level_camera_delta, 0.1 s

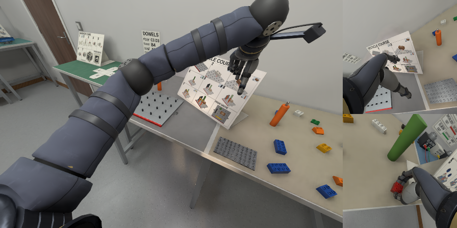R 722 465 36, 0 100 0, 81 0 59, 25, tips 16 27 124, 24 67 125, 6 67 125, -9 40 59, -21 39 54. L 243 213 420, 0 100 0, -37 0 -93, 96, tips 15 12 123, 23 -106 124, 6 -106 125, -10 -40 67, -21 -39 60. Base. Head 22 40. Camera 486, 0 64 77, 100 0 0

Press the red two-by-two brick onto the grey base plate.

R498489501500500500485t504535485i498481494m500483492r500501498l500500499 Lt500500500i500500500m500500500r499500500l500501500
